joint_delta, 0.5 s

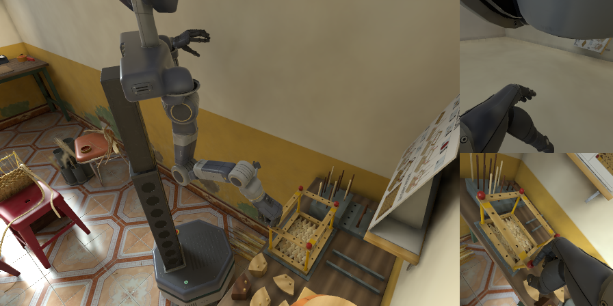R joints 16 -4 41 113 12 -81 -18, 284 -456 194, -8 7 -99, 79 -61 -11, 10, tips 15 26 124, 17 58 122, 7 43 74, -10 40 66, -21 39 60. L joints 91 33 6 135 118 -94 -41, 278 320 600, 90 -2 -45, -35 58 -73, 96, tips 15 12 123, 21 -106 124, 4 -106 125, -13 -107 122, -28 -104 102. Torso joints 764. Base. Camera -6 -992 980, 23 76 -62, 95 -32 -5

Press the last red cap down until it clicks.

R499499499482494503497512t500500500i497525505m500500500r500500500l500500500 L499506498504497505507500 T499 B500500500
